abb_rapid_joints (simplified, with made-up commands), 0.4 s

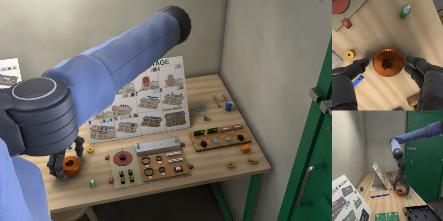R joints 83 48 -119 127 -65 -24 28, 502 -248 34, 1 -1 -100, -73 68 -1, 97, tips 0 -60 177, 15 59 178, -15 59 178. Torso joints 830. Base. Camera -593 -312 1180, 73 -21 -65, -28 -96 -1
MoveAbsJ [83.3,48.0,-118.6,126.6,-65.1,-23.8,27.7], v10, fine, tool0;
g_MoveTo 96.7;
Set_thumb [0.0,-60.4,176.6];
Set_index [15.2,58.6,178.1];
Set_middle [-15.2,59.0,178.4];
Set_torso [829.7];
Set_base [0.0,0.0,0.0];

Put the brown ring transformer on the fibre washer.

MoveAbsJ [83.0,48.1,-118.6,126.5,-64.8,-23.9,27.7], v10, fine, tool0;
g_MoveTo 79.6;
Set_thumb [0.0,-49.4,176.6];
Set_index [15.2,48.6,178.1];
Set_middle [-15.2,49.5,178.4];
